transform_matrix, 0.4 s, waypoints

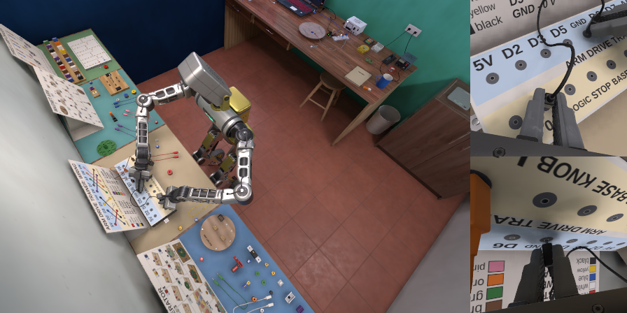R 615 41 68, 55 50 -67, -67 74 0, 11. L 554 173 77, 51 -44 -74, -66 -75 0, 11. Base. Camera 517 623 1245, -34 -32 -88, -78 62 8
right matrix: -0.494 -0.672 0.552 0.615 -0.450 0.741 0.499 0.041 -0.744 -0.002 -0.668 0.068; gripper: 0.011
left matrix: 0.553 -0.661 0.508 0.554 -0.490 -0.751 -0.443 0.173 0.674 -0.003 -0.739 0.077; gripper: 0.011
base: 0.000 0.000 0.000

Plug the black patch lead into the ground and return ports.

right matrix: -0.502 -0.676 0.540 0.615 -0.448 0.737 0.507 0.041 -0.740 0.013 -0.672 0.066; gripper: 0.000
left matrix: 0.553 -0.661 0.508 0.554 -0.489 -0.751 -0.444 0.174 0.675 -0.003 -0.738 0.072; gripper: 0.000
base: 0.000 0.000 0.001
